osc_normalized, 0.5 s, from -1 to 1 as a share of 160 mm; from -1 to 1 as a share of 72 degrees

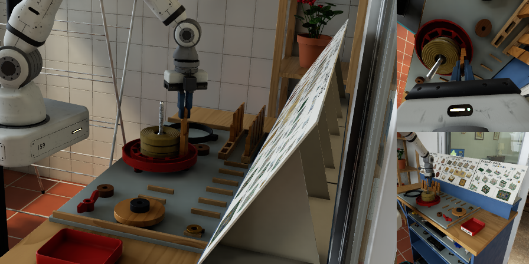R 494 174 161, 1 0 -100, 71 70 1, 7. Base. Camera 1111 -1098 604, -39 86 -33, 90 43 6

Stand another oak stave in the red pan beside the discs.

[-0.004, 0.002, -0.031, 0.000, 0.000, 0.000, 1.00, 0.000, 0.000, 0.000]
